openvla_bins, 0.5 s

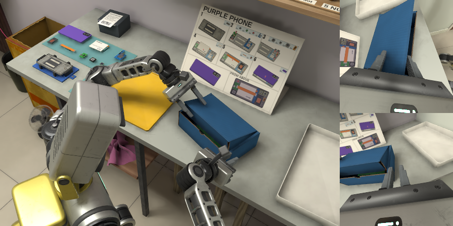R 189 140 1037, 65 -14 75, 69 54 -49, 16. L 94 -18 1185, 62 74 26, -74 66 -12, 54. Base. Camera 973, 1 -68 -73

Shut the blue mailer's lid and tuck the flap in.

126 123 113 131 123 120 39 123 131 127 114 115 142 194 128 128 128
